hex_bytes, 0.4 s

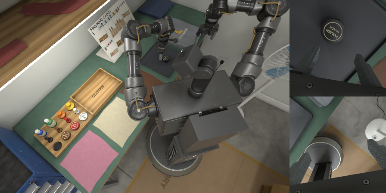R 372 768 813, 0 100 0, 95 0 32, 110. L 92 874 791, 0 100 0, -23 0 -97, 68. Base. Camera 958, -4 89 45, 100 4 0

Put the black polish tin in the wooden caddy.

8077EF8058008008000007F18037FC8008008006238048006FD
